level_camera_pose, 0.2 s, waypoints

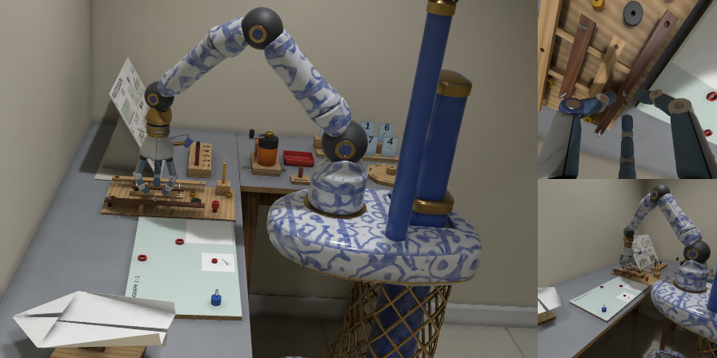R -221 781 1654, 0 100 0, 7 0 -100, 38, tips 0 -27 146, 23 14 147, -23 13 146. Base. Camera 862, 4 40 91, 99 -10 0
R445695663500600500507500400038t500500500i500500500m500500500 B500500500

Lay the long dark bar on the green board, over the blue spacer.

R445695663500600500506500400038
